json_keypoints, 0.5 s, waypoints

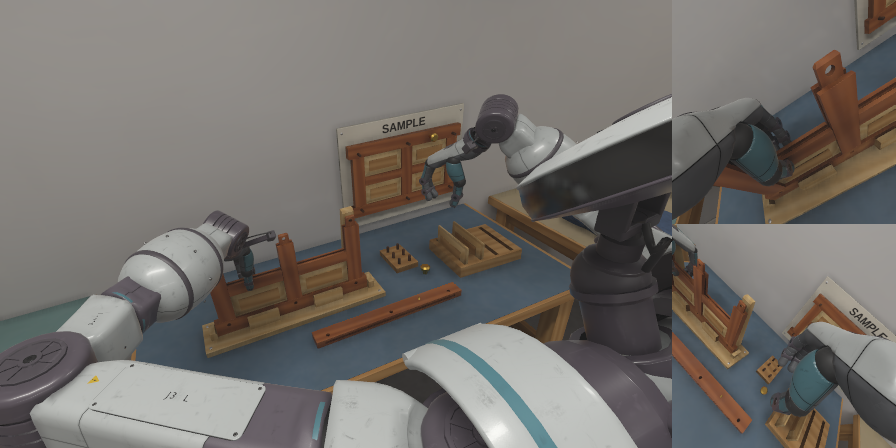R 706 -204 1135, 0 0 -100, 95 31 0, 50, tips 21 23 153, 34 93 155, 9 93 154. L 824 337 970, 0 -2 -100, -100 3 0, 17, tips 22 -38 153, 35 -75 155, 8 -75 154. Base. Camera -65 369 1610, 82 -28 -50, -37 -93 -9
{"right": {"points": [706.2, -203.1, 1254.6, 673.1, -214.2, 1134.6, 739.8, -192.8, 1134.6], "thumb": [21.4, 22.6, 153.4], "index": [33.8, 93.2, 154.7], "middle": [9.4, 93.0, 154.5]}, "left": {"points": [824.4, 338.7, 1089.7, 806.0, 337.2, 969.7, 842.7, 336.2, 969.7], "thumb": [21.7, -37.8, 152.8], "index": [34.7, -75.1, 154.9], "middle": [8.0, -74.5, 154.5]}, "base": [0.0, 0.0, 0.000]}

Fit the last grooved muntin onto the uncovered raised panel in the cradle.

{"right": {"points": [706.5, -203.1, 1254.5, 682.9, -211.1, 1134.5, 730.3, -195.9, 1134.5], "thumb": [21.6, 32.9, 153.4], "index": [33.8, 81.6, 154.8], "middle": [9.4, 82.6, 154.5]}, "left": {"points": [824.6, 338.7, 1087.7, 804.4, 337.2, 967.8, 844.3, 336.1, 967.7], "thumb": [21.6, -35.7, 153.0], "index": [35.1, -76.9, 154.9], "middle": [8.1, -76.5, 154.6]}, "base": [0.0, -0.2, 0.000]}
